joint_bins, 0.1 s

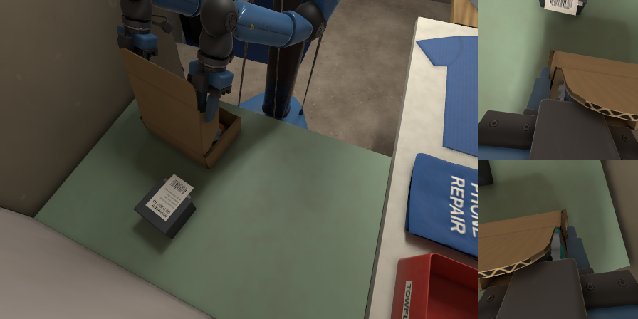R joints 1 11 115 -4 -100 6, 557 -234 220, 43 -7 -90, -14 -99 1, 25. L joints -25 22 98 -7 -96 14, 592 4 221, 43 -6 -90, -16 -99 -1, 24. Torso joints 750. Base. Camera 897 266 702, -41 -23 -88, -44 90 -2

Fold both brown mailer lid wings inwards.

127 128 128 128 128 139 65 127 128 128 128 128 139 62 128 128 128 128
